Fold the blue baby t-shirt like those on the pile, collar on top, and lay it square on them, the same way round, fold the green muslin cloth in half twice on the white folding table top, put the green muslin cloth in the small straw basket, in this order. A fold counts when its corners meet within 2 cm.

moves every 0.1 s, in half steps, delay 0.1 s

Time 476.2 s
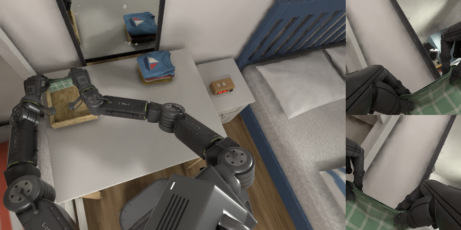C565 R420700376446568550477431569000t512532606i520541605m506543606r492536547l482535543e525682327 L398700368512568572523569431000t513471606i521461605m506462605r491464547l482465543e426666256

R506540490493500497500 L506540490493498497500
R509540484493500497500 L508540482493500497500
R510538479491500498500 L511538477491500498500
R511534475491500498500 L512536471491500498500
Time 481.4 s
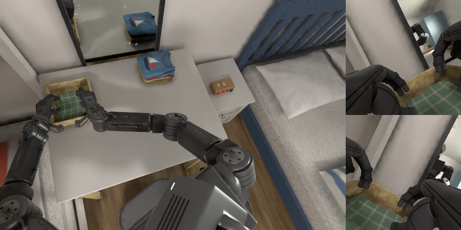C565 R426722361452581535472449581027t513520604i520559605m505559605r492534555l482533549e529692322 L404722353517581556528551419027t513480605i520441605m506441605r491466555l482468550e419670243

hold
R502492500t500494500i500506500m500506500 L503490497t500505500i500495500m500495500
R502486500t500488500i500512500m500511500 L503482497t500511500i500489500m500489500
R503474497t500484500i500516500m500516500 L503472497t500516500i500484500m500485500
R503466497500500502500t500482500i500518500m500517500 L503464497t500518500i500483500m500483500
R505454495t500482499i500518499m500518500 L505456497t500518499i500482500m500482500
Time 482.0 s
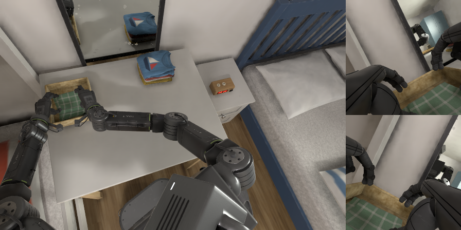C565 R426720361452581535472449581053t513507605i520572606m505572605r492534555l482533549e530691322 L404719353517581557528551419052t513492605i520428605m506429605r491466555l482468550e418668242

R505444495498500500500t500485499i500513499m500515500e502484518 L505452495502500502500t500515498i500486499m500484500
R506436490494500499500i500508499m500509500e502478520 L505456495
R508434490487500497500 L505460495504500501500i500497499
R510436490480500494500 L505468497504500501500
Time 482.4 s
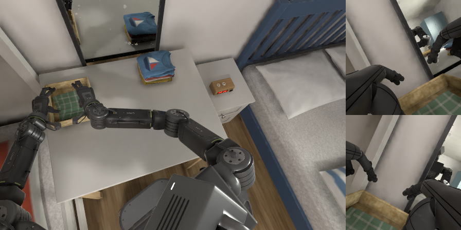C565 R426711360452581533472450582081t513490603i520589604m506589605r492534555l482533549e530690325 L404712352516580557528552419081t513509603i520412605m506411605r491466555l482468550e415664240

R512442489474500492500 L505472497506500501500t500501500
R512448489471500490500 L505480497507500503500
R509454488469500489500 L503484497507500503500
R510462490471498490500 L503490497
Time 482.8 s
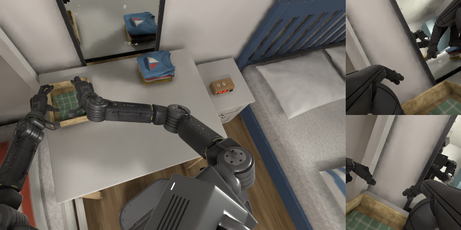C565 R428702358456587521471464589081t513490603i520588605m506589605r492534555l482533549e530686328 L405708352515579560527555421081t512511603i520411604m506410605r491466555l482468550e414663237

R508468490475498491500 L503492497504500501500
R508478492482498494500e493476514
R507484494487500495500e493476514 L504498499504500501500
R505490497 L504500499
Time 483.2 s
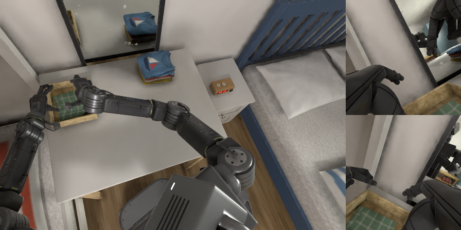C565 R429697356461592508468478592081t513490603i520588605m506589605r492534555l482533549e528682329 L405707352515577562527557422081t512511603i520411604m506410605r491466555l482468550e414665236

hold
hold
hold
R502498500500496500500 L503492497
R502500500500492498500e505486511 L505484495502500502500
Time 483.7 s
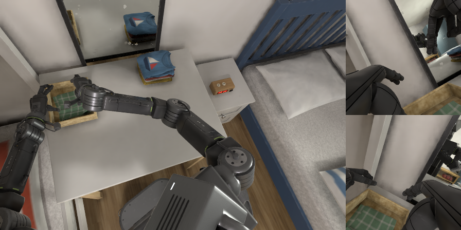C565 R430696355462592506468481593081t513490603i520588605m506589605r492534555l482533549e528680331 L405707352515577562527558423081t512511603i520411604m506410605r491466555l482468550e414666236

R502502502502486498500e508482517 L504472491504500501500
R500504502503482495500 L506464488507500503500
R498508502503476493500 L505456487507500503500
R496512501505472493500e507486513 L507452486509500502500
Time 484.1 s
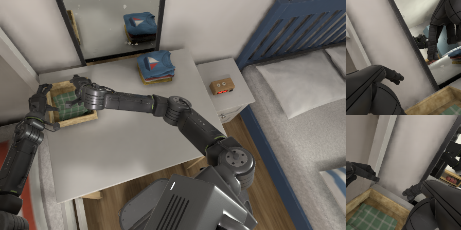C565 R429697355462593505464481591081t513490603i520588605m506589605r492534555l482533549e529678333 L405704351514576564526559424081t512511603i520411604m506410605r491466555l482468550e413666233

R495516503505470493500 L507450484509500502500
R493520504506468492500 L507450484509502502500
R491522504505468493500 L507454484507500503500
R488526503506468492500 L505458487507500503500
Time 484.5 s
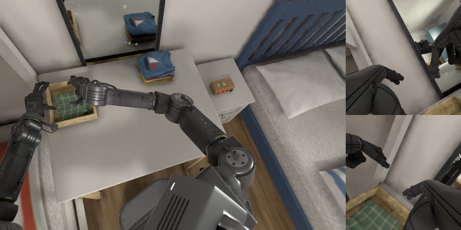C565 R428700356467594501447480582081t513490603i520588605m506589605r492534555l482533549e531676335 L406695349513573567525563427081t513511603i520411604m506410605r491466555l482468550e412665229

R488528503506468492500 L505464487507500503500
R486528503506468492500 L506466488
R484532504506468492500 L506470490
R482534504506468492500 L504474491502500502500
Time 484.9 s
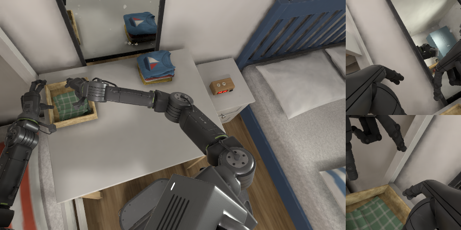C565 R426704356471596499433480572081t513490603i520588605m506589605r492534555l482533549e530675335 L406690347512571570525566429081t513511603i520411604m506410605r491466555l482468550e410664225

R480540502507468494500 L506478490
R476546501509468494500 L504480491504500501500
R473550500509470496500 L505482493
R471552500509470496500 L505486493
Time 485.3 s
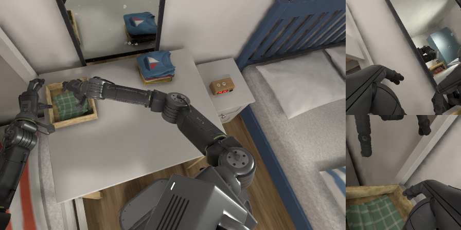C565 R422711357476597497418481555081t513490603i520588605m506589605r492534555l482533549e526674333 L407685345511570571524567430081t513511603i520411604m506410605r491466555l482468550e410662224

R474546502509474496500 L503490495
R478540501508478498500 L503492495
R484530500506484499500 L503494497
R489522498504490499500
